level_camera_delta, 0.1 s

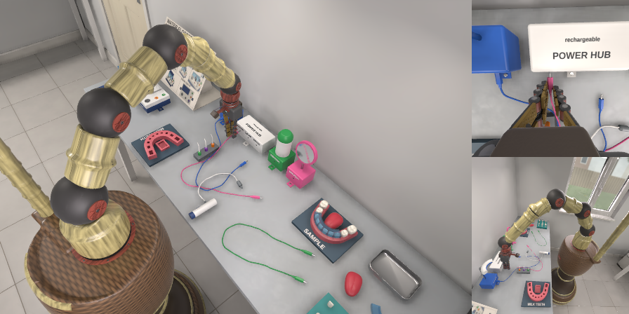R 2 1017 987, 4 100 4, 64 1 -77, 11. Base. Camera 1066, 1 77 64, 100 -2 0

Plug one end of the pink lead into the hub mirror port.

R507500505500500500489 B500500500
